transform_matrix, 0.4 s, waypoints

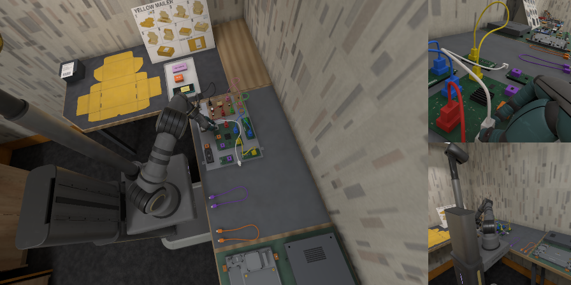R 343 306 41, 58 -1 -81, 9 -99 7, 2, tips 16 29 104, 14 48 106, 6 38 53. Base. Camera 342 -165 903, -2 41 -91, 97 -22 -12
matrix: 0.808 0.089 0.583 0.343 0.114 -0.993 -0.007 0.306 0.579 0.072 -0.812 0.041; gripper: 0.002; thumb: 0.016 0.029 0.104; index: 0.014 0.048 0.106; middle: 0.006 0.038 0.053
base: 0.000 0.000 0.000

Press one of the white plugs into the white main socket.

matrix: 0.811 0.091 0.578 0.342 0.125 -0.992 -0.019 0.306 0.572 0.088 -0.816 0.031; gripper: 0.000; thumb: 0.014 0.059 0.088; index: 0.020 0.014 0.084
